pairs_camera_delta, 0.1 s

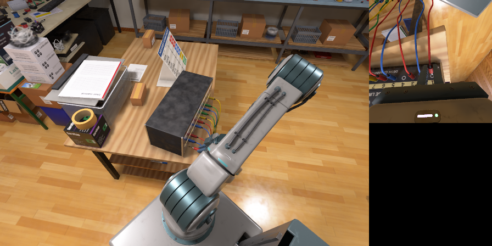R 82 134 917, -57 30 77, -38 73 -57, 13. Base. Head -44 52. Camera 1614, 0 -62 -79

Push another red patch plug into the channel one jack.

position x=+0 y=+0 z=+0 grip=-13 | base forward=+0 left=+0 turn_left=+0.0
